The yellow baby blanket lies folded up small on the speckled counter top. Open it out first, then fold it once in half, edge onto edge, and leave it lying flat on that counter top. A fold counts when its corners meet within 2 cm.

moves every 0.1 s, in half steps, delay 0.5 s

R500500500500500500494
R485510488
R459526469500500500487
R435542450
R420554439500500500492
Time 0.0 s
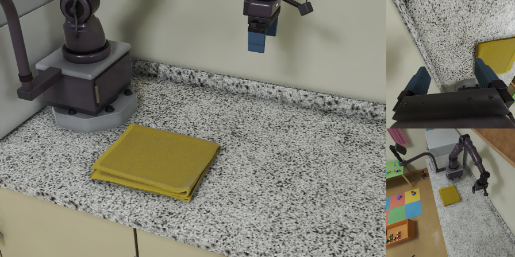C534 R539628529500600500462500408094e471551544

R413558432
R409558431500500500491
R409560431
R409560431500500500491
R409560431
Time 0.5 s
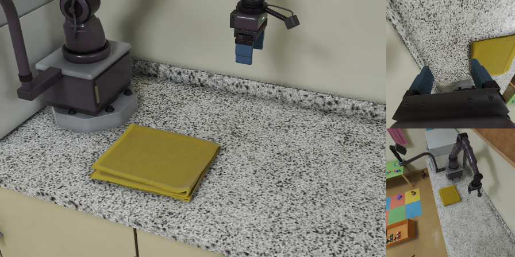C534 R529635521500600500462500408072e468549542

R409560431500500502492
R409560429
R409560429500500500493
R411560431
R415560436
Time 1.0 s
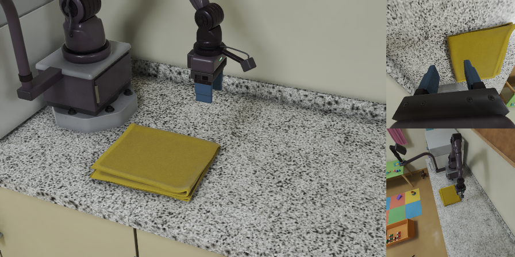C534 R504652502501600500462501408054e462548533

R428554447
R448546460
R470530476
R489512491
R498502498
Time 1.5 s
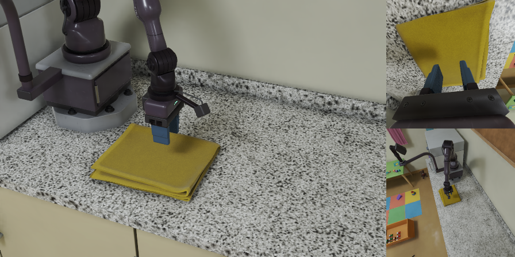C534 R479668483500600501462501408039e459553516

hold
hold
R500508500
R500522500
R500530500
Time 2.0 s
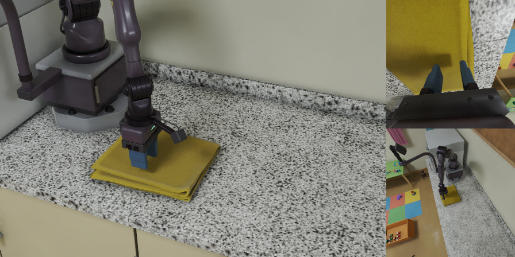C534 R469677475500600500462501407039e455560504

R500530500
R500526500
R500522500
R502516504
R501506510
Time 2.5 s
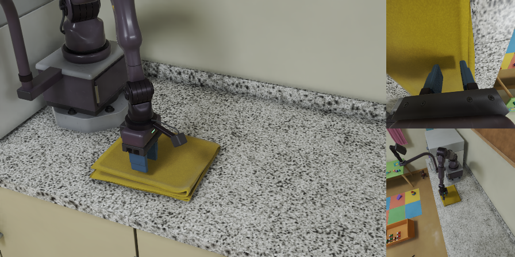C534 R469680475500600500462500408039e455562503

R502502516
R502502520
R502502516
R501498510
hold
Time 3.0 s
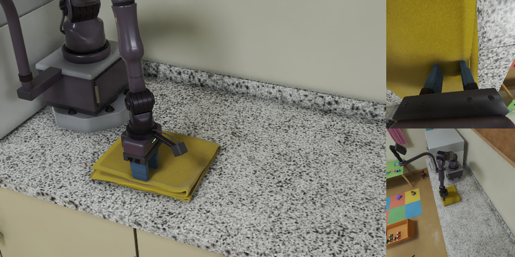C534 R469686476500600500462500408038e457567499

hold
hold
hold
R500502502500500500490
R500502502500500500490
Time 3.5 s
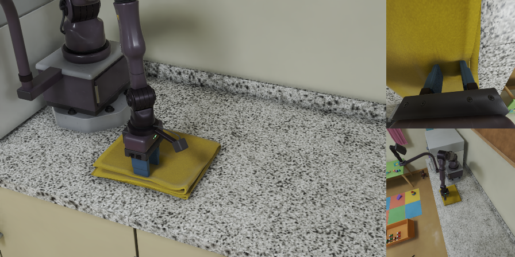C534 R469685479500600500462500408038e458566501

R500502500500500500490
R500500500500500500490
R500500500500500500490
R500502500500500500490
R500502498500500500493
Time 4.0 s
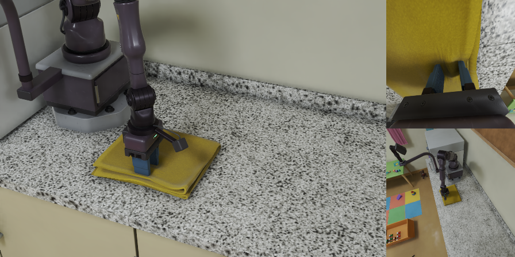C534 R469685479500600500462500408029e458566501

R500500498500500500495
hold
hold
hold
R505474511
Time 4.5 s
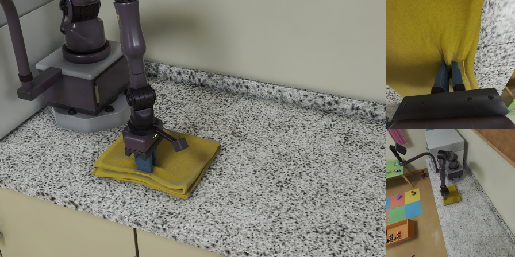C534 R469685479500600500462500408009e458566501

R509446523
R512426534
R516418540
R521420549
R523428559
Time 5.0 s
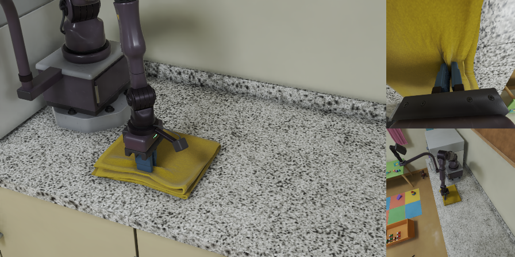C534 R469685479500600500462500408008e458566501

R526440569
R532452576
R535464583
R534474586
R536488589
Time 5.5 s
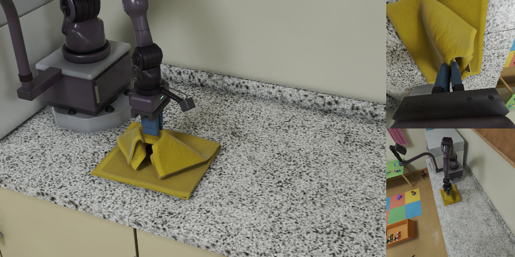C534 R474664490500600500462500408008e455550517

R536500591
R536514589
R536526587
R533538582
R532550576
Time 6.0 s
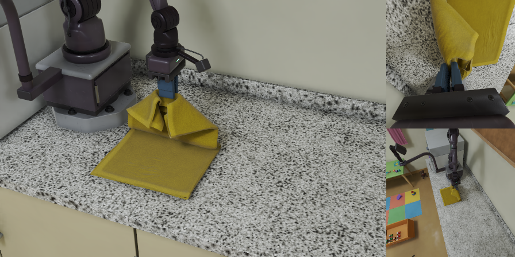C534 R483653512500600500462500408008e451541536

R528562568
R524572557
R519576546
R516572536
R511558527
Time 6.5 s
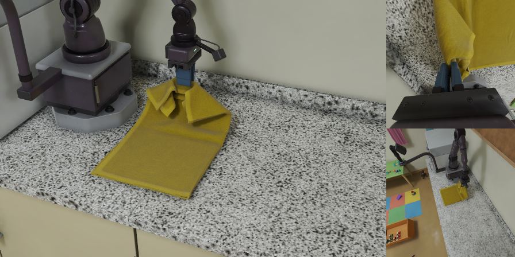C534 R492660536500600500462500408008e459543544

R508542519
R505522511
hold
hold
hold
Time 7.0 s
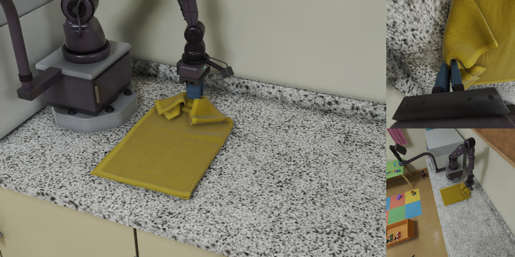C534 R498679549500600500462500408008e478557551

hold
hold
R500498500500500500522
R500494500
R500478500
R498458496500496500540
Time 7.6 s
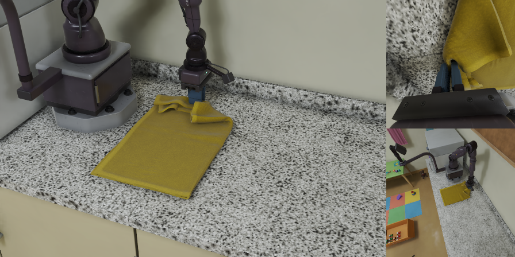C534 R499684551500600500462500408008e483561552

R489446477500482500540
R481448458500466500539
R479466455500450500500
R482488462500442502500
R486500466500440502500
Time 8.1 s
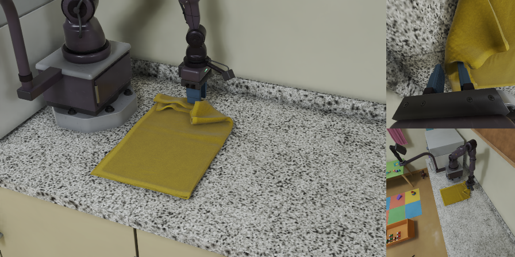C534 R499680551500600500462500407040e481560552

R486502468500440500500
R486502468500440500500
R488502468500440500500
R486502468500440500500
R486502468500440500500
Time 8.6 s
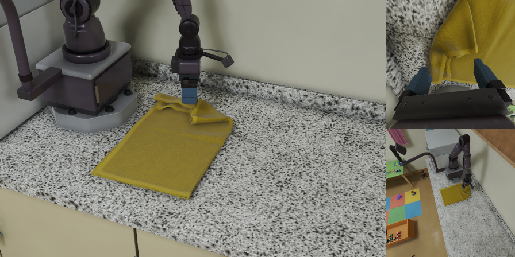C534 R494671540500600500508500400090e471551542

R486502468500440500500
R486504468500440500500
R486512466500444500500
R484524466500450500500
R486538468498464500500
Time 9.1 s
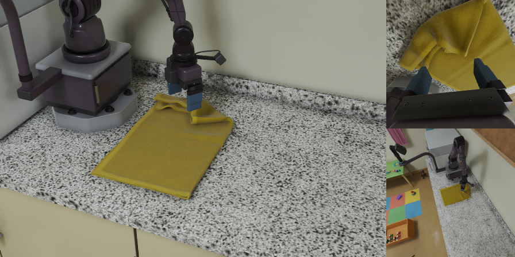C534 R490671532500600500557500418090e468551534

R487544472498480500500
R494528483500492500500
hold
R500500500
hold
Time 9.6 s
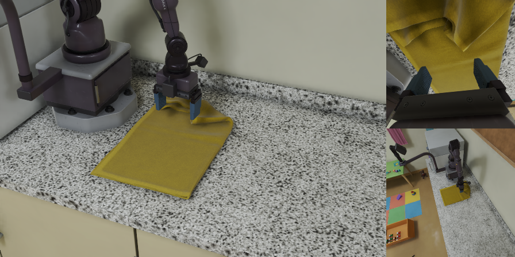C534 R486676523500600500590500457090e466553524

R500502502
R501514506
R505526513
R511526523
R516520534
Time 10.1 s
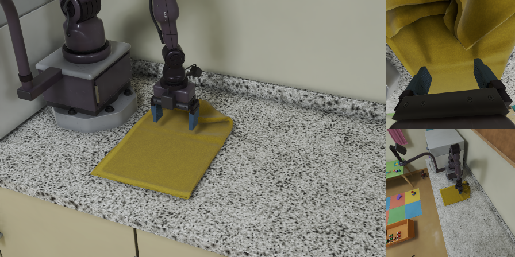C534 R485680520500600500593500462090e471558522

R523512549
R529504562
R531500566
R531500566
R530500568
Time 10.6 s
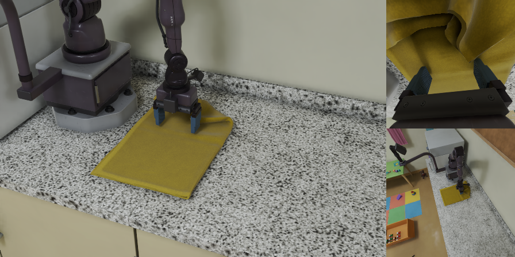C534 R487685524500600500592500462090e477562525

R528500568
R531500566
R529500564
R528500558
R521496547
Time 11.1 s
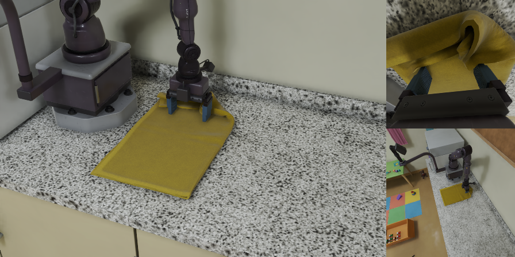C534 R495686541500600500592500462090e483563539

R511480525
R503460510500502498460
R484440512500508500460
R469432523500518500460
R461454526500536500477
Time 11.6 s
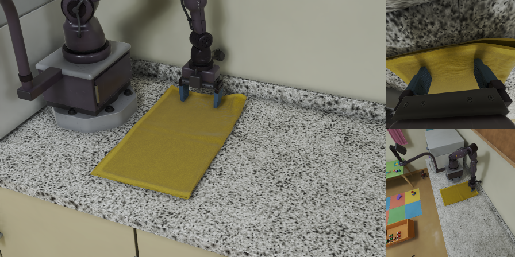C534 R502686558500600500592500462090e486565551

R458482529500550500500
R460496532500556500500
R460500530500558500500
R458508529500554500500
R461518528500548500500
